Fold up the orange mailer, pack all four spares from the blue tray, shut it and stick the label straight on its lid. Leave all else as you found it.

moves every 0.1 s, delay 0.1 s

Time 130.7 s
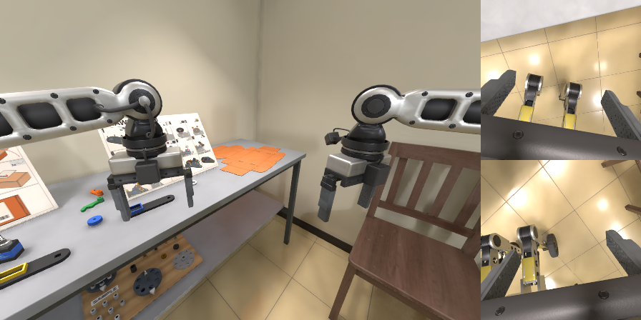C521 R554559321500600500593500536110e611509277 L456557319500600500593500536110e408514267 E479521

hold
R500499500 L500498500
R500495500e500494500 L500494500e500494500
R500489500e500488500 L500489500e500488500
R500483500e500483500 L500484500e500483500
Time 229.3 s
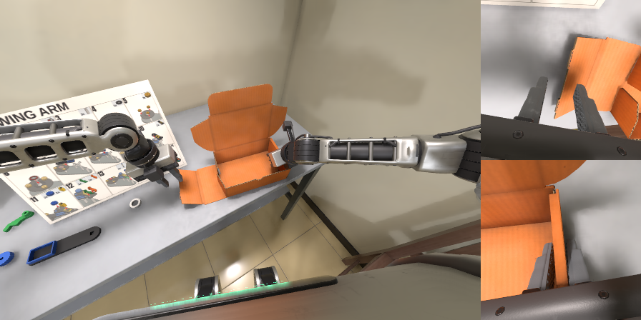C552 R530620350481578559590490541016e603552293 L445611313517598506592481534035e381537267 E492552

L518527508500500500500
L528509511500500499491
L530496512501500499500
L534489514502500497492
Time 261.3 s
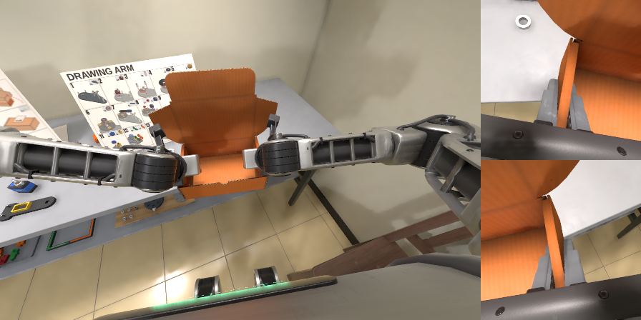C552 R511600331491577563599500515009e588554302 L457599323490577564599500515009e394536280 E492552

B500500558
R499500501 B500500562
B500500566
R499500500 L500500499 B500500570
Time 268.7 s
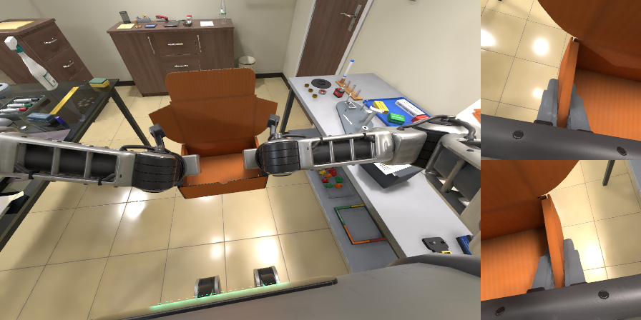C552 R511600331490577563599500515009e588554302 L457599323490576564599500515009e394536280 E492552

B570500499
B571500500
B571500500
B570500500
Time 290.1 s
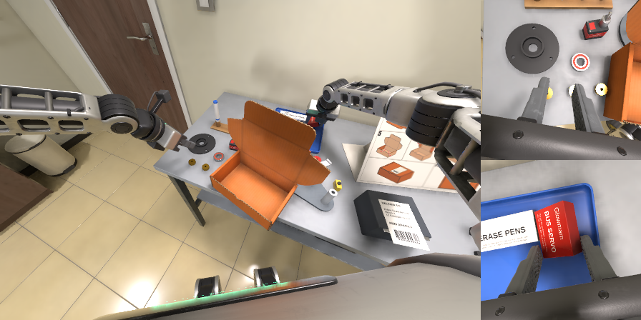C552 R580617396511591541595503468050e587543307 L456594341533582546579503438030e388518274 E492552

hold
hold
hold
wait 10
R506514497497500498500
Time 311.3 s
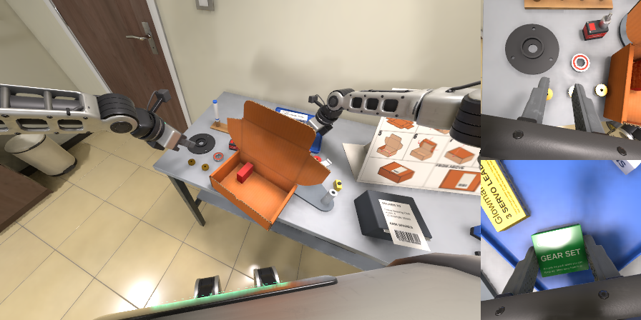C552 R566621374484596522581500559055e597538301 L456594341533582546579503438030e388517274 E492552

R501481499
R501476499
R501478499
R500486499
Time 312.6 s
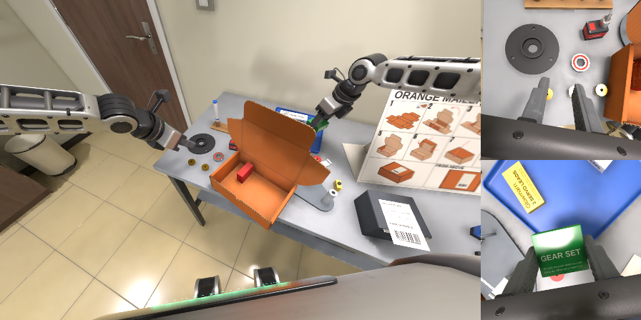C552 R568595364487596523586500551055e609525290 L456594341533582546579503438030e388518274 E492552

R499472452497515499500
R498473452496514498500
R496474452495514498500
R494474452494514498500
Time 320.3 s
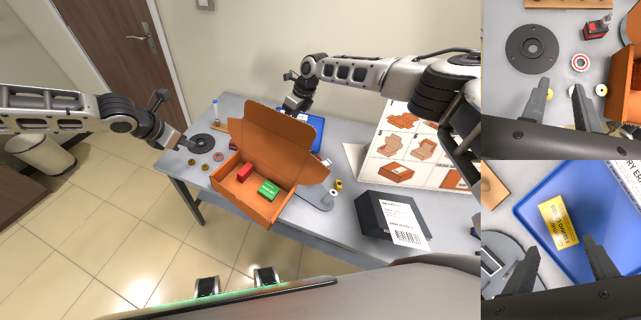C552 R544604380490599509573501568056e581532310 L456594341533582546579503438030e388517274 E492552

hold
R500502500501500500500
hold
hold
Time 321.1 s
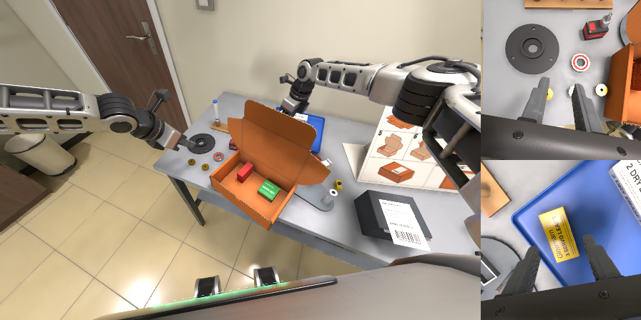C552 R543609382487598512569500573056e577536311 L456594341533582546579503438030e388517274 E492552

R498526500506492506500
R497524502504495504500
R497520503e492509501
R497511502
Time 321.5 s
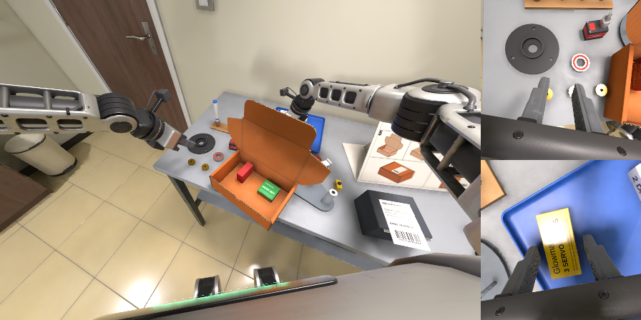C552 R542619382478596517562500579056e581543309 L456594341533582546579503438030e388517274 E492552

hold
hold
R500500500500500500460
R500500500500500500460
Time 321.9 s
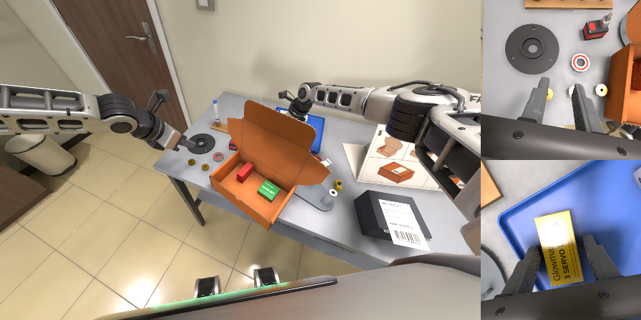C552 R542621382478596517562500579054e579544310 L456594341533582546579503438030e388517274 E492552

R500500500500500500460
hold
R500499500
R501491499
R501481499
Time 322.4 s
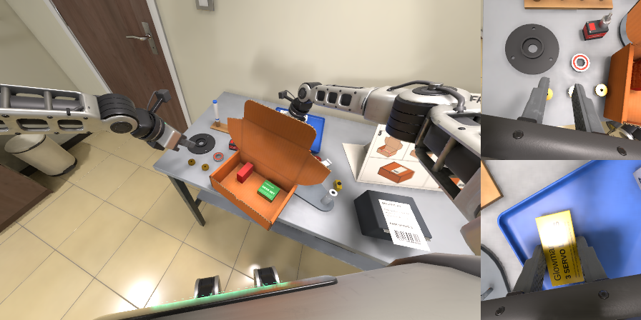C552 R542621382478596517562500579039e579544310 L456594341533582546579503438030e388517274 E492552

R501476499
R501478499
R501486500
hold
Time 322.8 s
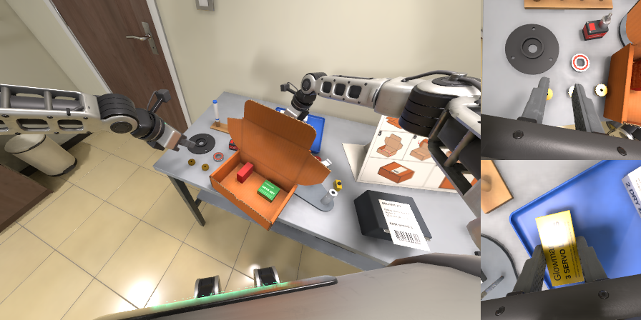C552 R542613382478596517562500579039e582539309 L456594341533582546579503438030e388517274 E492552

hold
hold
R501478497
R504457493
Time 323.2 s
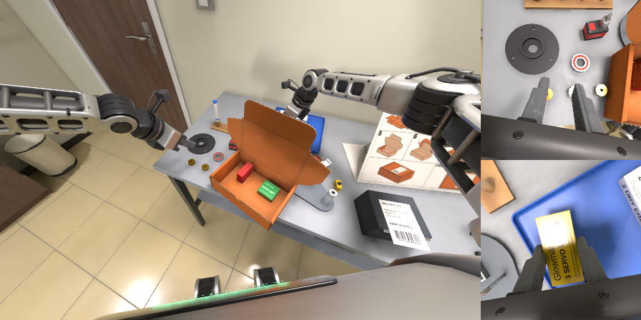C552 R543612382478596517562500579039e583539309 L456594341533582546579503438030e388517274 E492552

R505448484499500500500e524471490
R504454474498500501500e527473485
R502457469498500501500
R500458466498500501500
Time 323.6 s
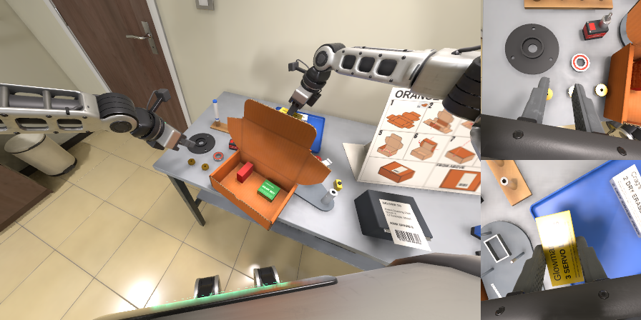C552 R544592375478596517562501579039e592528305 L456593341533582546579503438030e388517274 E492552

R498459465
R496460464498500501500
R493461464
R491462463e512485486
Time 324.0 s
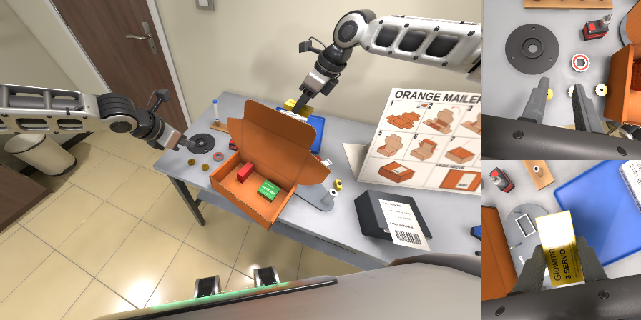C552 R544575361477596515562503578039e602521297 L456594341533582546579503438030e388517274 E492552

R488463462e509482487
R486465461500500499500e507485489
R483468461501500499500e504488492
R480470461502500499500e501486494
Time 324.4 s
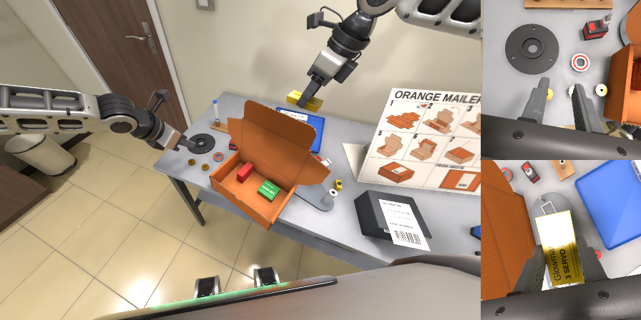C552 R539559345477596515562502578039e607515291 L456594341533582546579503438030e388517274 E492552

R477475460502500498500
R473480459503500498500
R469490460503500498500
R467499462503500498500
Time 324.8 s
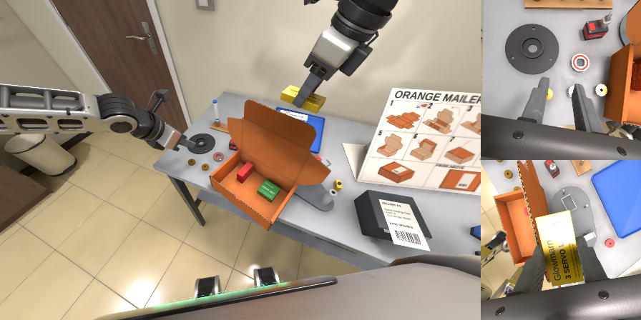C552 R530548328480596519562497578039e606509289 L456594341533582546579503438030e388517274 E492552

R466513466503500498500
R467525471
R470536478e474496519
R474542484e475503520
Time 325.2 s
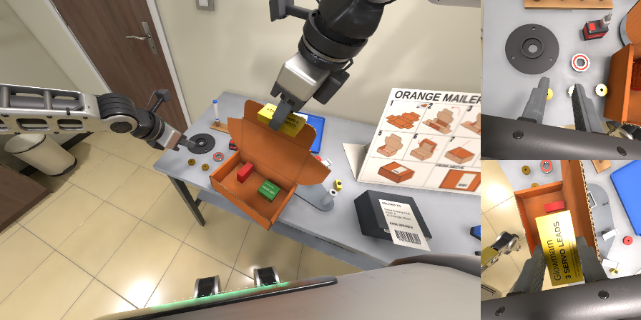C552 R516553313483596524563492578039e597504296 L456594341533582546579503438030e388517274 E492552

R479547490499500501500e478515521
R484551494498500502500e482521518
R488552498497500502500
R490552500497500502500
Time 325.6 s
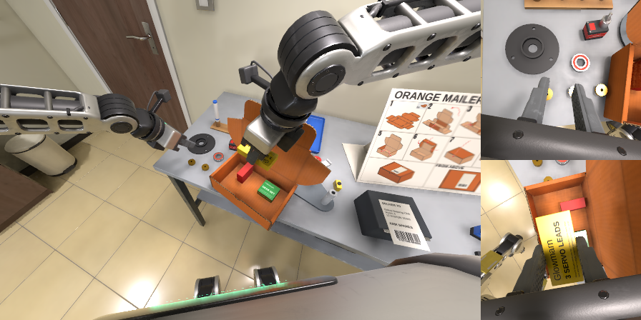C552 R507573308482596522563494578039e587509304 L456594341533582546579503438030e388517274 E492552

R493552503497500502500
R496549504497500502500
R498531502
R499511501500500501500
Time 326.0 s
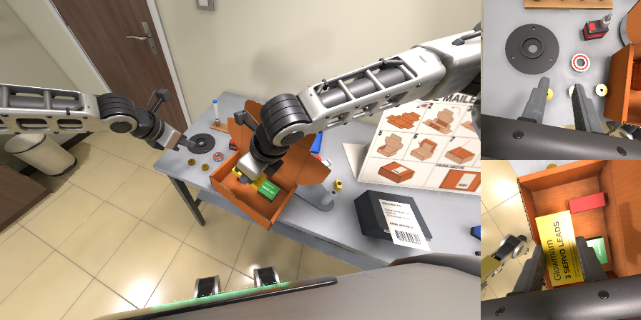C552 R503595309479596517563499578039e583522309 L456594341533582546579503438030e388517274 E492552

hold
hold
hold
hold
hold
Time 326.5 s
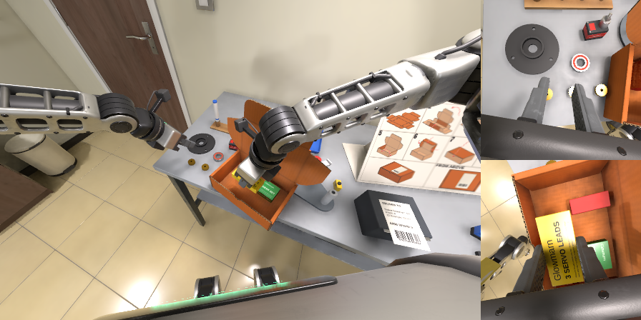C552 R503597309479596517563500578039e583524309 L456594341533582546579503438030e388517274 E492552

R501499501
hold
R500499500
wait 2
R500516500
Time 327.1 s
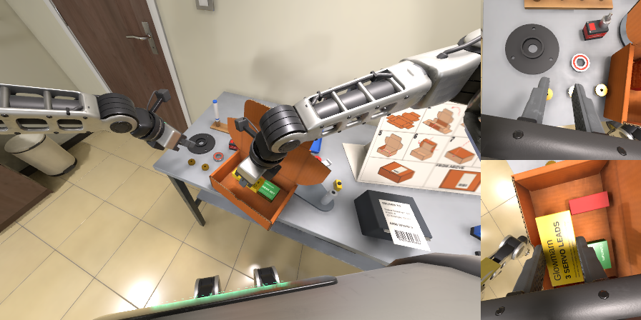C552 R503597309479596517563500578039e583523309 L456594341533582546579503438030e388517274 E492552

R500531500e496517503
R500537500e494519504
R500534500
R500529499
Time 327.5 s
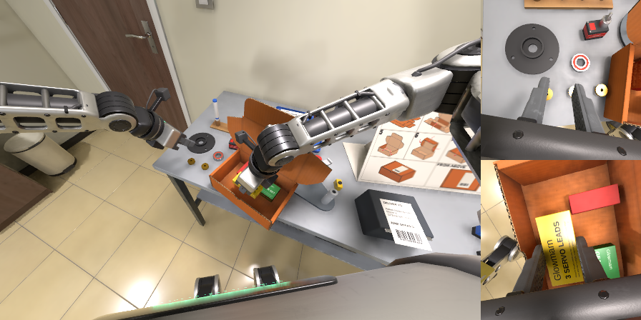C552 R503608309479596517563500578039e582528310 L456593341533582546579503438030e388517273 E492552

R501526499500499500500
R500521501
R500516500500500500510
R500509500500500500509
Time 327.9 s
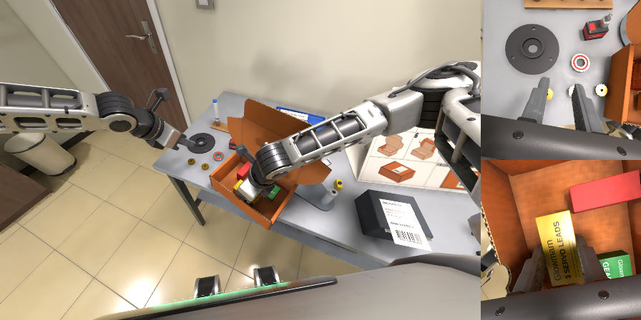C552 R503619309479596517562500578039e580536310 L456593341533582546579503438030e388517273 E492552

hold
hold
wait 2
R500484500
R500467500e504477500
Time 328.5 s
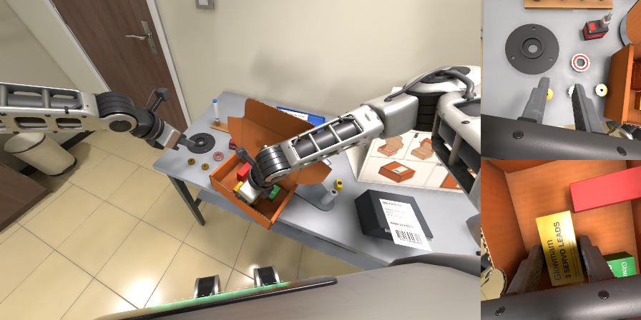C552 R503620309479596517562500578048e580537310 L456593341533582546579503438030e388517274 E492552

R500455500e507470499
R500450500500501500467e508468497
R500447500502502500500e507468496
R500446500504503501466e506468494
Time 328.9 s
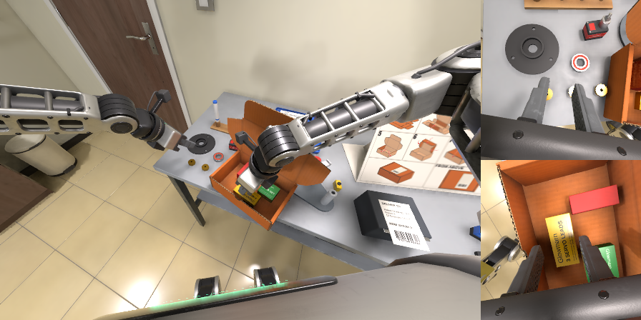C552 R503604309478596517563500578034e582527310 L456594341533582546579503438030e388517274 E492552

R502445501505505501500e507468492
R503445503506506501500e507470491
R505445506506507501500e509470488
R508446509507507501500e512473486
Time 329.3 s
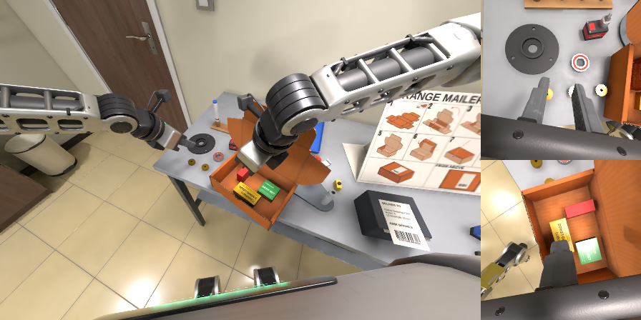C552 R504580310478594526568495574000e586513306 L456594341533582546579503438030e388517274 E492552

R513448513507508502500e517477482
R518451519506510503500e521482480
R524460528506512504500
R529471535505512504500
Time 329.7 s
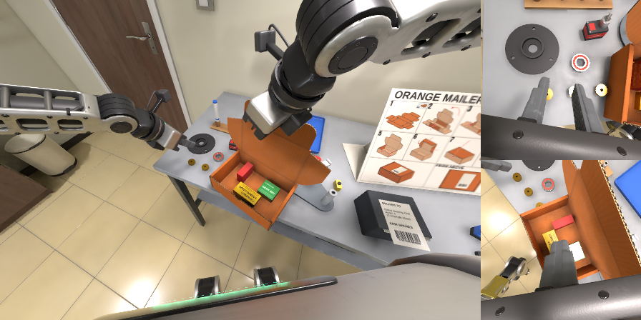C552 R509558315479590537576491564000e593503299 L456594341533582546579503438030e388517274 E492552

R533486540503512504500
R534499543502513504500
R533511544502513504500
R531518543502511504500
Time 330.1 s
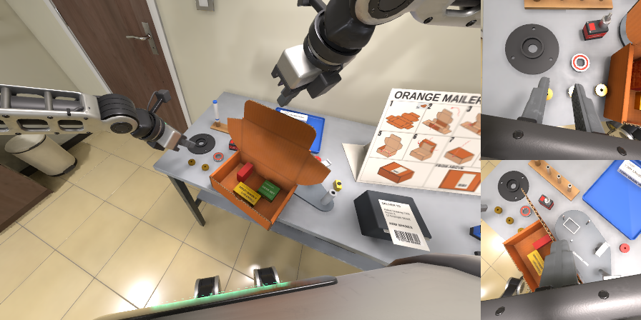C552 R522551332481587545587494548000e603507292 L456594341533582546579503438030e388517274 E492552

R530524541502510503500e510516494
R528527540502510502500e506513497
R527530540503510502500e503513500
R526531539504510502500
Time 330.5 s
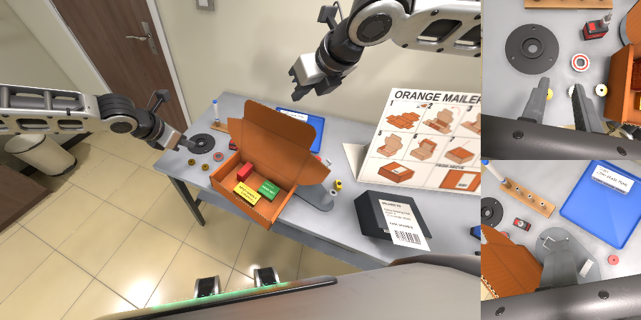C552 R535560349485585550594497534000e608514289 L456594341533582546579503438030e388517274 E492552

R525532538504509502500
R524533538504509501500
R523534539504509501500
R522535538505508501500
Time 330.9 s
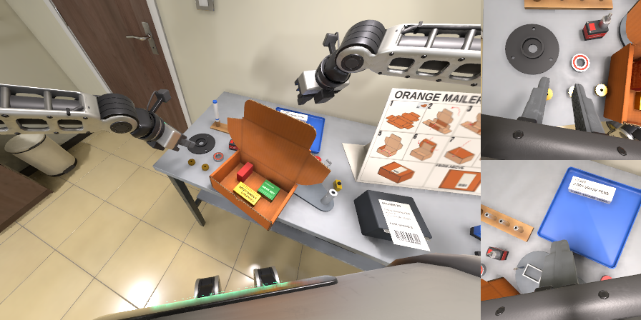C552 R546573366490582556598498520000e608520291 L456594341533582546579503438030e388517274 E492552

R522535538506508501500
R522535538506508501500
R522535538506508501500e486514514
R521534538507508501500
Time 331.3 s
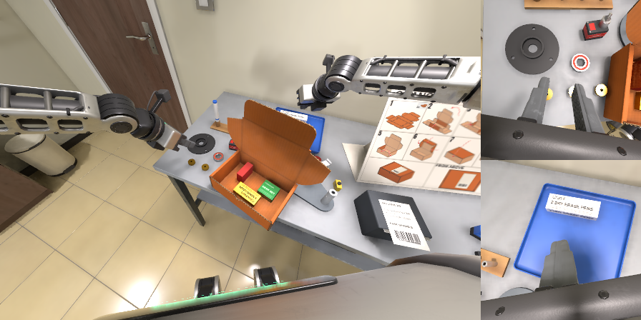C552 R556588383497578562600498508000e604527296 L456594341533582546579503438030e388517274 E492552

R520534538507508501500
R520534538507509500500
R520533539507509500500
R519531537507508501500
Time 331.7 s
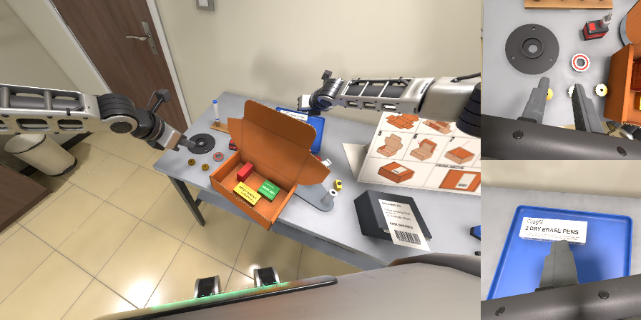C552 R566603399504572569600499495000e595536302 L456594341533582546579503438030e388517274 E492552

R511520523505505501500
R502507509
hold
R498500500
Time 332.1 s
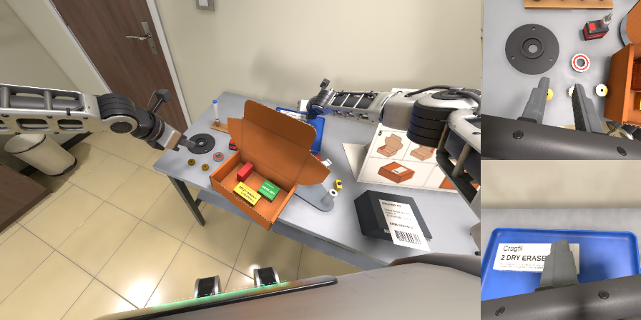C552 R572611409509567573599500487000e586544306 L456594341533582546579503438030e388517274 E492552

hold
hold
hold
R499501499
hold
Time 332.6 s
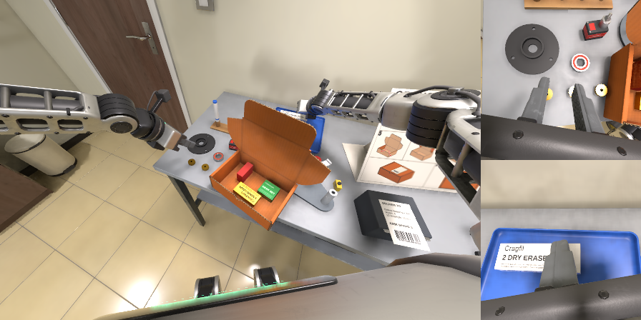C552 R571611409509567574599500487000e586544306 L456594341533582546579503438030e388517274 E492552

hold
hold
R500507500
R500514500
